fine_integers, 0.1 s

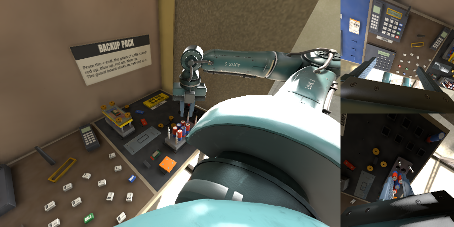R 275 -428 110, 1 0 -100, -81 -58 0, 23. L 467 105 283, 0 0 -100, 0 -100 0, 110. Base. Head -53 39. Camera 81 -68 438, 47 -62 -63, -80 -61 0
27496,-42781,10986,-27940,14353,-152,2287,46721,10462,28288,31409,15,-1,11000,0,0,0,-9210,6865

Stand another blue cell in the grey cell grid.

25604,-47017,11683,-26259,17205,-20,2287,46708,10457,28302,31408,17,4,11000,-21,1,-1,-9207,6863
